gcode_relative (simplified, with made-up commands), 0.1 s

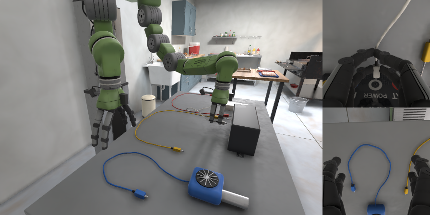R 274 -406 107, 0 0 -100, 0 100 0, 126, tips 18 -74 147, 18 74 147, -18 74 147, -18 -74 147. L 549 -54 48, -4 0 -100, 0 100 0, 0, tips 18 0 145, 18 -8 148, -18 -10 145, -18 12 145. Base. Camera 602 -767 378, -39 84 -37, 91 42 0

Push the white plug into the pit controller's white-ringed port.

T2 G91 G1 X2.5 Y-0.7 Z0.1 A0.1 B0.0 C-1.0 S0.0
